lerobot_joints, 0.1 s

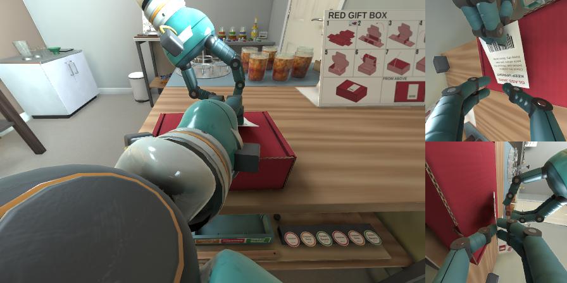R joints 19 -1 -54 114 119 96 -128, 413 -49 119, 88 -34 -33, 35 -1 94, 0, tips 0 -6 145, 12 7 146, -12 7 146. L joints 76 30 -58 71 -77 70 124, 500 -56 134, -14 -60 -78, 19 76 -62, 20, tips 0 19 145, 12 -18 146, -12 -18 147. Torso joints 486. Base. Head -4 37. Camera 195 -6 257, 80 -6 -60, -7 -100 0
{"right_j1.pos": 18.5, "right_j2.pos": -0.9, "right_j3.pos": -53.5, "right_j4.pos": 114.4, "right_j5.pos": 118.7, "right_j6.pos": 95.7, "right_j7.pos": -127.7, "right_grip.pos": 0, "right_thumb_x.pos": 0.0, "right_thumb_y.pos": -5.6, "right_thumb_z.pos": 145.2, "right_index_x.pos": 11.5, "right_index_y.pos": 7.3, "right_index_z.pos": 146.2, "right_middle_x.pos": -11.5, "right_middle_y.pos": 7.3, "right_middle_z.pos": 146.4, "left_j1.pos": 75.6, "left_j2.pos": 30.2, "left_j3.pos": -58.1, "left_j4.pos": 71.5, "left_j5.pos": -77.5, "left_j6.pos": 70.1, "left_j7.pos": 123.6, "left_grip.pos": 16, "left_thumb_x.pos": 0.0, "left_thumb_y.pos": 19.4, "left_thumb_z.pos": 145.5, "left_index_x.pos": 11.5, "left_index_y.pos": -17.6, "left_index_z.pos": 146.3, "left_middle_x.pos": -11.5, "left_middle_y.pos": -17.9, "left_middle_z.pos": 146.7, "t1.pos": 486.5, "forward.pos": 0.0, "left.pos": 0.0, "turn_left.pos": 0.0, "pan.pos": -4.0, "tilt.pos": 37.0}

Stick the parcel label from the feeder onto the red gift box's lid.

{"right_j1.pos": 18.5, "right_j2.pos": -0.9, "right_j3.pos": -53.5, "right_j4.pos": 114.4, "right_j5.pos": 118.7, "right_j6.pos": 95.7, "right_j7.pos": -127.7, "right_grip.pos": 0, "right_thumb_x.pos": 0.0, "right_thumb_y.pos": 4.1, "right_thumb_z.pos": 140.5, "right_index_x.pos": 11.5, "right_index_y.pos": -0.6, "right_index_z.pos": 143.1, "right_middle_x.pos": -11.5, "right_middle_y.pos": -0.5, "right_middle_z.pos": 143.4, "left_j1.pos": 75.8, "left_j2.pos": 29.7, "left_j3.pos": -58.2, "left_j4.pos": 71.0, "left_j5.pos": -77.6, "left_j6.pos": 69.9, "left_j7.pos": 123.6, "left_grip.pos": 16, "left_thumb_x.pos": 0.0, "left_thumb_y.pos": 19.9, "left_thumb_z.pos": 145.9, "left_index_x.pos": 11.5, "left_index_y.pos": -17.9, "left_index_z.pos": 146.4, "left_middle_x.pos": -11.5, "left_middle_y.pos": -17.9, "left_middle_z.pos": 147.0, "t1.pos": 486.4, "forward.pos": 0.1, "left.pos": 0.0, "turn_left.pos": 0.0, "pan.pos": -4.0, "tilt.pos": 37.0}
